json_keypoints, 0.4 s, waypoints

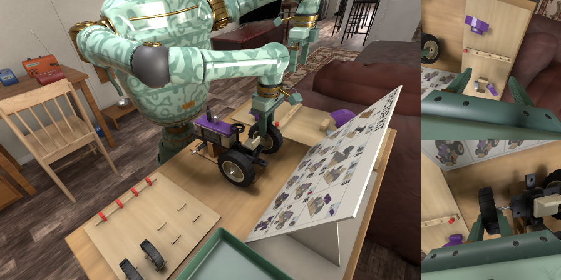R 498 63 105, 0 0 -100, 18 -98 0, 28. L 435 301 226, -1 0 -100, -17 99 0, 81. Base. Camera 829 -388 498, -64 45 -61, 63 77 -9
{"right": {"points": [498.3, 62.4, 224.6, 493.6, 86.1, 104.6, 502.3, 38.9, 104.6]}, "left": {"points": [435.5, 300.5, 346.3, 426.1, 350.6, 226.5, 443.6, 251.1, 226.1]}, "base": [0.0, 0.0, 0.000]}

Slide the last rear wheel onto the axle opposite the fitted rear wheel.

{"right": {"points": [500.1, 52.7, 225.0, 498.2, 62.6, 105.0, 501.8, 42.9, 105.0]}, "left": {"points": [435.4, 300.3, 346.4, 426.1, 350.4, 226.6, 443.5, 250.9, 226.2]}, "base": [0.1, 0.1, 0.000]}
